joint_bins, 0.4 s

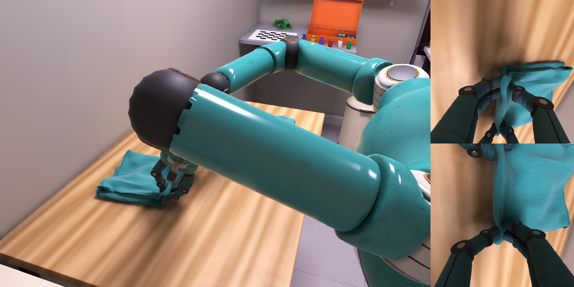R joints 110 61 -76 107 74 -75 66, 575 -113 38, 33 7 -94, 93 14 33, 2, tips 0 -13 146, 12 6 148, -12 7 147. L joints 139 43 -110 102 -93 56 98, 555 7 39, 32 -6 -94, 94 15 31, 3, tips 0 14 146, 12 -6 148, -12 -6 147. Torso joints 337. Base. Camera 213 616 572, 30 -81 -50, -93 -36 2

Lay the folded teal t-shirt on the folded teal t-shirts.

142 127 130 115 151 118 115 0 128 128 128 128 128 128 128 128 128 133 133 136 115 155 138 101 0 128 128 128 128 128 128 128 128 128 128 128 128 128
